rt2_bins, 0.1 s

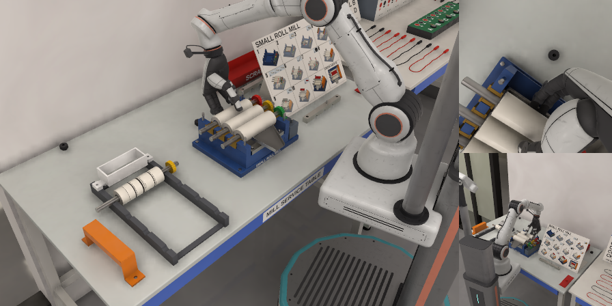R 563 17 906, -80 20 -57, 55 -15 -82, 59, tips 22 28 176, 34 108 178, 9 109 178, -14 59 84, -31 57 76. Base. Camera -81 1126 1762, 40 -67 -63, -86 -51 0

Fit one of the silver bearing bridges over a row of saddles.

0 132 127 131 128 128 128 147 128 128 128 128 128 128 128 127 128 128 128 128 128 128 128 128 128 128
